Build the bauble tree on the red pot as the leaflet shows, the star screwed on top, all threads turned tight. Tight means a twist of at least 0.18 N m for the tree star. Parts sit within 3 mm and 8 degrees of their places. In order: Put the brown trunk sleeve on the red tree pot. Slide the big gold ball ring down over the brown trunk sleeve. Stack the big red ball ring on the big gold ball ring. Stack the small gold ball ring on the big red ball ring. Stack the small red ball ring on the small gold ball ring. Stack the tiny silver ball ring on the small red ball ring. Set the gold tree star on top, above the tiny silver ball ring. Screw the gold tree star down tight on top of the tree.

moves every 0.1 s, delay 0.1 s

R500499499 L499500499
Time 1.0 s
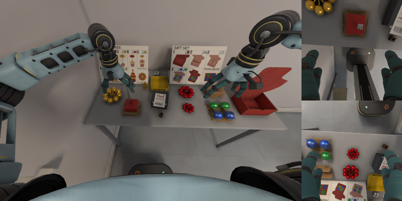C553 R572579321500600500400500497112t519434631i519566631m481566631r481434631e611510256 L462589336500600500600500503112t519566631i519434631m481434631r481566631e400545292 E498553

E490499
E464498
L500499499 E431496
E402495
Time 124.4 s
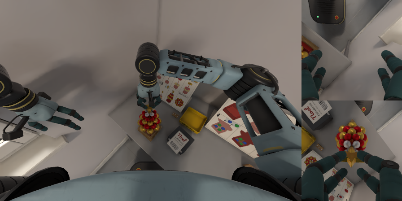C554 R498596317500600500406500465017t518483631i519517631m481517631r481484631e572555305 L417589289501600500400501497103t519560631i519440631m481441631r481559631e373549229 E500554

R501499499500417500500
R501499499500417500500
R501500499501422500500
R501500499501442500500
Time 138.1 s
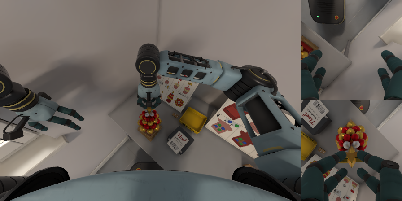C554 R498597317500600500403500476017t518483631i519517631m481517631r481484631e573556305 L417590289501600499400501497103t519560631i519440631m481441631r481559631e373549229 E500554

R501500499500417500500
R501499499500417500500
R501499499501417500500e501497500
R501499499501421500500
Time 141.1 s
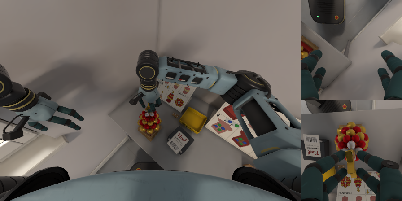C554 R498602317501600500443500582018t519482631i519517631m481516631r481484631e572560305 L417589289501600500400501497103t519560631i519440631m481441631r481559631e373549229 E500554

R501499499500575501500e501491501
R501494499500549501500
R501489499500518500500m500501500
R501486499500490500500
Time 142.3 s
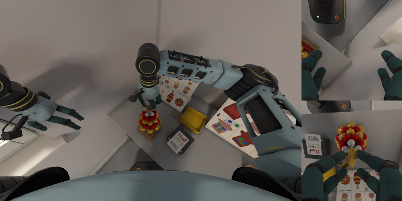C554 R498597317500600500414500550017t518483631i519517631m481517631r481484631e573555305 L417589289501600500400501497103t519560631i519440631m481441631r481559631e373548229 E500554

R501500499500417500500
R501500499500417500500
R501499499500417500500
R501499499501417500500e501497500
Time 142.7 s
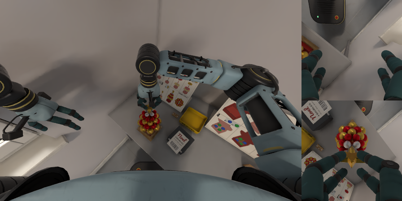C554 R498597317500600500406500466017t518483631i519517631m481517631r481484631e573555305 L417589289501600500400501497103t519560631i519440631m481441631r481559631e373548229 E500554

R501499498501417500500
R501500498501417500500
R501500498500421500500
R501500499500442500500
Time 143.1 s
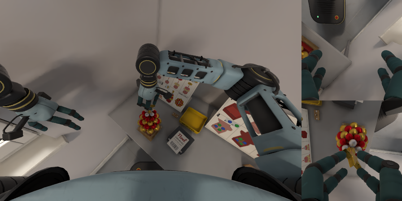C554 R498597317500600500467500406017t518483631i519517631m481517631r481484631e573555305 L417589289501600500400501497103t519560631i519440631m481441631r481559631e373549229 E500554

R501499499500465500500
hold
hold
hold
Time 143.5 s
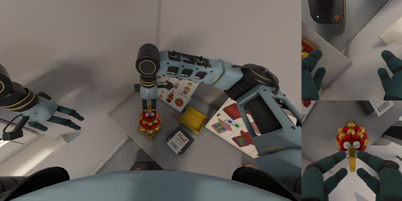C554 R498597317500600500506500400017t518483631i519517631m481517631r481484631e573555305 L417589289501600500400501497103t519560631i519440631m481441631r481559631e373549229 E500554

hold
R501505499
R501510499
R501513499500501500500
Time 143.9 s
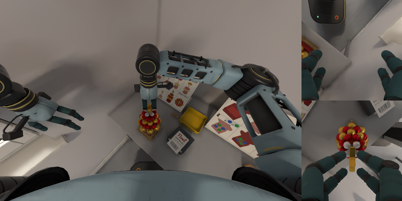C554 R498598317500600500507500400017t518483631i519517631m481517631r481484631e573555305 L417589289501600500400501497103t519560631i519440631m481441631r481559631e373549229 E500554

R501513499500506500500
R501509499500526500500e500501500
R501505499500548500500
R502501499500566500500
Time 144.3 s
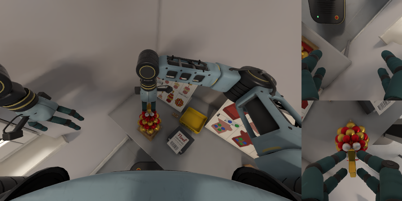C554 R498601317500600500487500401017t518483631i519517631m481518631r481484631e573556305 L417589289501600500400501497103t519560631i519440631m481441631r481559631e373549229 E500554

R501500499500575500500m500499500
R501500499500579500500
R501500499500580500500
R501500499500581500500t501501500m500498500
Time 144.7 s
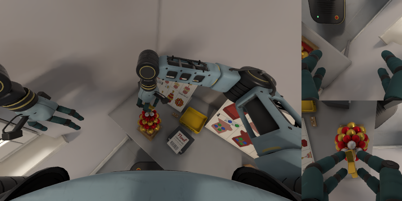C554 R498601317500600500419500441018t518483631i519517631m481518631r481484631e573557305 L417589289501600500400501497103t519560631i519440631m481441631r481559631e373549229 E500554

R501500499500580500500e499501500
R501500499500580500500
R501500499500580500500m500498500
R501500499500581500500
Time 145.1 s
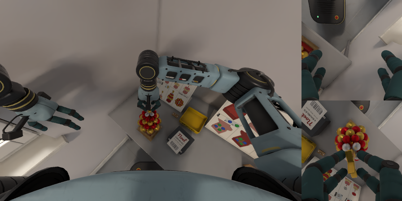C554 R498602317500600500402500521018t519483631i519517631m481517631r481484631e573558305 L417589289501600500400501497103t519560631i519440631m481441631r481559631e373549229 E500554

R501500499501581500500
R501500499501581500500t500501499m500498499
R501500499501580500500
R501500499500580501500m500499499e501505499
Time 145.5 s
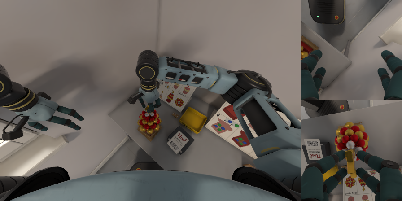C554 R498602317501600500452500588018t519483631i519517631m481516631r481484631e572560305 L417589289501600500400501497103t519560631i519440631m481441631r481559631e373549229 E500554

R501499499500575501500
R501494499500549501500
R501489499500518500500t499502500m500501500e502489501
R501486499500489500500e502480502
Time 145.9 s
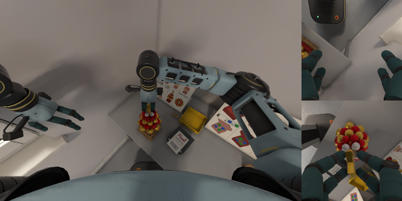C554 R498600317500600500510500600018t519483631i519517631m481516631r481484631e572560305 L417590289501600499400501497103t519560631i519440631m481441631r481559631e373549229 E500554

R501487499501471500500e501479502
R501491499500452500500
R502494499500437500500t500499500
R502497499500426500500
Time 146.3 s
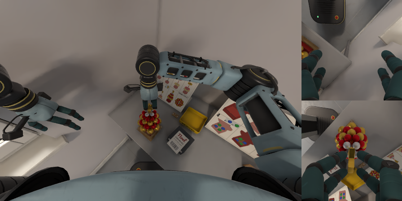C554 R498597317500600500470500595016t518484631i519517631m481517631r481484631e573555305 L417589289501600500400501497103t519560631i519440631m481441631r481559631e373549229 E500554

R501499499500420500500
R501500499500418500500
R501500499500417500500e500497500
R501500499500417500500
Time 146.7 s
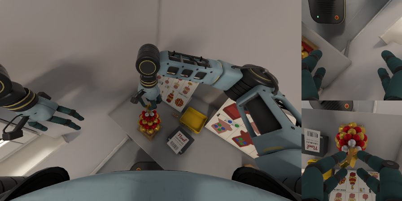C554 R498597317500600500405500530017t518483631i519517631m481517631r481484631e573555305 L417589289501600500400501497103t519560631i519440631m481441631r481559631e373549229 E500554

R501499499500417500500
R501499498500417500500
R501499499501417500500
R501500499501417500500
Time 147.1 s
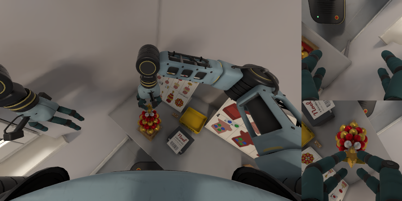C554 R498598317500600500411500455017t518483631i519517631m481517631r481484631e573555305 L417590289501600499400501497103t519560631i519440631m481441631r481559631e373549229 E500554

R501500499501417500500e501498500
R501500499500417500500
R501500499500421500500
R501504499500442500500
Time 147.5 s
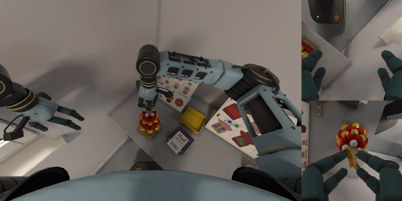C554 R498598317500600500477500403017t518483631i519517631m481517631r481484631e573555305 L417590289501600500400501497103t519560631i519440631m481441631r481559631e373548229 E500554

R501509498501466500500
R501513498
R501512499500497500500
R501509499
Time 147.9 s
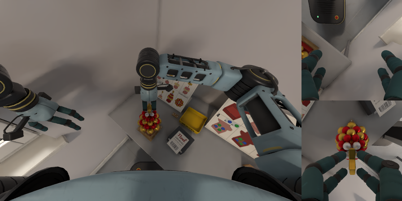C554 R498601317500600500506500400017t518483631i519517631m481517631r481484631e573556305 L417590289501600500400501497103t519560631i519440631m481441631r481559631e373549229 E500554

R501505499500501500500
hold
hold
hold
R501499499500501500500t501504500i500495500m500496500r500505500
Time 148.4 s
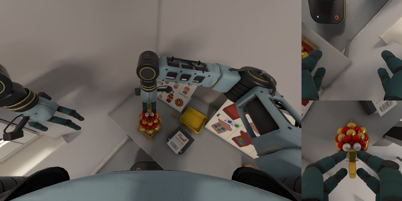C554 R498602317500600500505500400017t518483631i519517631m481517631r481484631e573557305 L417590289501600500400501497103t519560631i519440631m481441631r481559631e373549229 E500554

R501498499500502500500
R501499499500503500500t500505500i500495500m500496500r500505500
R501499499500504500500t500505500i500494500m500498500r500505500
R501500499500504500500t500501500i500500499m500501500r500505500
R501499499500507500500t500504498i500492496m500492497r500507497
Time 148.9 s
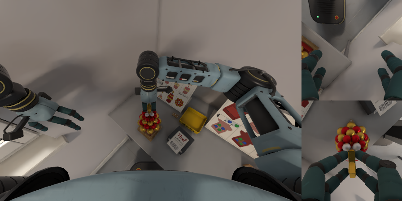C554 R498602317500600500502500400009t519488631i519513632m481515631r481489631e573557305 L417590289501600500400501497103t519560631i519440631m481441631r481559631e373549229 E500554

R501500499500517500500t500514493i500477488m500477489r500520489
R501500499500529500500t500523487i500465478m500465478r500531479e501499500
R501499499500547500500t500524486i500464475m500463475r500533476
R501499499500563500500i500465476
